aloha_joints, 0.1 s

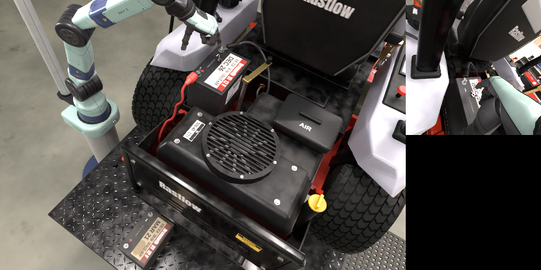R joints 8 18 29 38 9 91 -26, 513 147 1356, 2 1 -100, 70 71 2, 71, tips 15 -12 123, 15 106 124, 6 44 74, -10 40 66, -21 39 59. Camera 859 -480 1929, -23 50 -83, 84 54 9
[0.144, 0.315, 0.500, 0.672, 0.149, 1.590, -0.452, 0.74, 0.015, -0.012, 0.123, 0.015, 0.106, 0.124, 0.006, 0.044, 0.074, -0.010, 0.040, 0.066, -0.021, 0.039, 0.059]

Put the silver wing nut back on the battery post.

[0.144, 0.315, 0.500, 0.672, 0.148, 1.590, -0.452, 0.73, 0.015, -0.010, 0.124, 0.015, 0.104, 0.125, 0.006, 0.043, 0.074, -0.010, 0.040, 0.066, -0.021, 0.039, 0.060]
